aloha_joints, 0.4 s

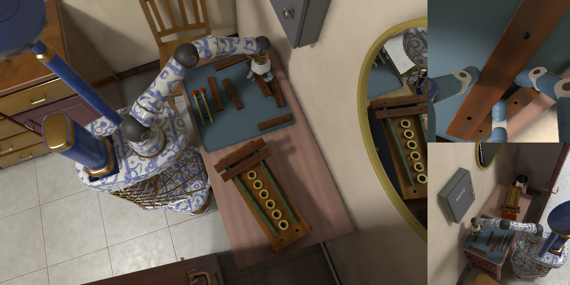R joints -32 63 -31 63 31 62 -6, 641 171 61, 1 0 -100, 99 12 1, 40, tips 0 -31 146, 23 14 145, -22 14 145. Torso joints 546. Base. Camera 340 -539 1400, -1 33 -94, 95 -30 -11
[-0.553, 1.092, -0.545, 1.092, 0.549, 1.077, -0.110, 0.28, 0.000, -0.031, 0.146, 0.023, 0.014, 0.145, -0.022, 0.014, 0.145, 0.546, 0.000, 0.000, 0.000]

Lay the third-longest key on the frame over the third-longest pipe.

[-0.540, 0.878, -0.585, 1.266, 0.486, 1.130, -0.178, 0.18, 0.000, -0.023, 0.144, 0.020, 0.010, 0.144, -0.018, 0.009, 0.144, 0.546, 0.000, 0.000, 0.000]
